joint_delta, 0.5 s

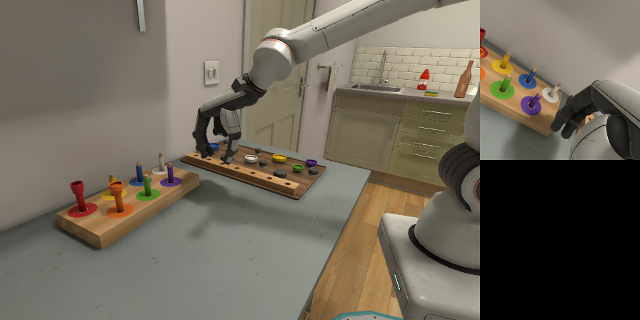R joints 1 1 115 -32 32 29, 634 -31 983, 4 0 -100, 94 -34 4, 47, tips 21 32 176, 34 100 178, 9 101 178, -14 57 94, -30 55 84. Torso joints 441. Base. Camera 405 593 1248, 24 -89 -39, -96 -27 3

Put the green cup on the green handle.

R594410623420499608500t500499500l500500500 B500500500
